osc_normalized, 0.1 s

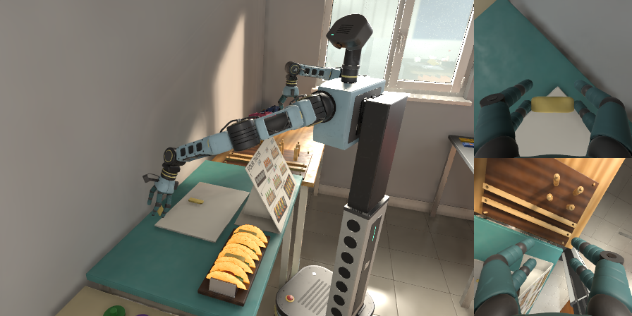R 454 -199 1147, 0 0 -100, -67 -74 0, 53, tips 19 -35 131, 19 35 131, -19 35 131, -19 -35 131. L 448 670 934, 15 38 -91, 93 -36 0, 60, tips 19 39 131, 19 -38 131, -19 -42 131, -19 41 131. Base. Camera -494 1212 1629, 62 -66 -42, -72 -69 1

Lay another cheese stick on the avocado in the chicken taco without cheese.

[0.000, 0.000, 0.000, 0.000, 0.000, 0.000, 0.04, 0.000, 0.000, 0.000, 0.000, 0.000, 0.000, 0.000, 0.000, 0.000, 0.000, 0.000, 0.000, -0.144, -0.036, 0.017, -0.010, -0.001, 0.078, -0.07, 0.000, 0.000, 0.000, 0.000, 0.000, 0.000, 0.000, 0.000, 0.000, 0.000, 0.000, 0.000, 0.000, 0.000, 0.000]
